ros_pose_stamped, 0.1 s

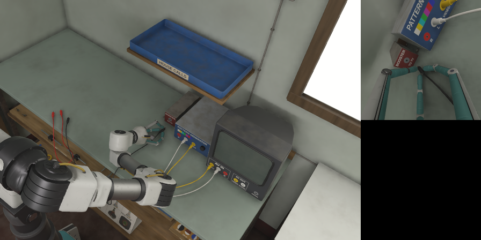R 689 -80 14, 86 -11 -50, -50 6 -86, 19, tips 0 -17 200, 15 5 198, -14 5 199. Base. Camera -183 -690 1283, 58 34 -74, 57 -81 8
pose: {position: {x: 0.6894, y: -0.0803, z: 0.0136}, orientation: {x: -0.574, y: 0.649, z: -0.374, w: 0.329}}
gripper: {position: 0.0194}
thumb: {thumb_x: 0.0000, thumb_y: -0.0173, thumb_z: 0.1998}
index: {index_x: 0.0152, index_y: 0.0052, index_z: 0.1985}
middle: {middle_x: -0.0141, middle_y: 0.0049, middle_z: 0.1988}
base: {forward: 0.0000, left: 0.0000, turn_left: 0.000}

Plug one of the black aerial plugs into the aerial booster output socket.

pose: {position: {x: 0.6891, y: -0.0810, z: 0.0088}, orientation: {x: -0.575, y: 0.650, z: -0.372, w: 0.328}}
gripper: {position: 0.0211}
thumb: {thumb_x: 0.0000, thumb_y: -0.0153, thumb_z: 0.1998}
index: {index_x: 0.0140, index_y: 0.0089, index_z: 0.1995}
middle: {middle_x: -0.0137, middle_y: 0.0086, middle_z: 0.1997}
base: {forward: -0.0001, left: 0.0001, turn_left: 0.000}
